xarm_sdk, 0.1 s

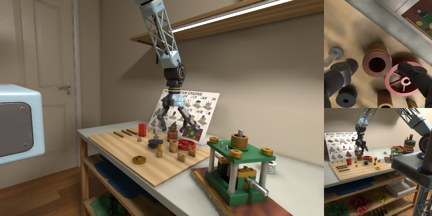R 756 133 880, 1 -2 -100, 50 -87 3, 65, tips 0 -45 176, 30 123 158, 0 43 178, -30 122 160. Camera 132 -349 1096, 73 66 -15, 68 -74 5
arm.set_servo_cartesian([756.0, 133.3, 880.3, 178.5, 0.2, 29.9])
arm.set_gripper_position(365)
arm.move_thumb(0.0, -45.4, 175.9)
arm.move_index(30.3, 123.1, 158.5)
arm.move_middle(0.0, 43.4, 178.2)
arm.move_ring(-30.3, 121.7, 159.7)

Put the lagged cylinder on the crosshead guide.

arm.set_servo_cartesian([755.8, 133.3, 863.4, 178.5, 0.0, 29.9])
arm.set_gripper_position(368)
arm.move_thumb(0.0, -45.9, 176.0)
arm.move_index(30.3, 125.4, 156.9)
arm.move_middle(0.0, 43.8, 178.3)
arm.move_ring(-30.3, 125.1, 156.4)
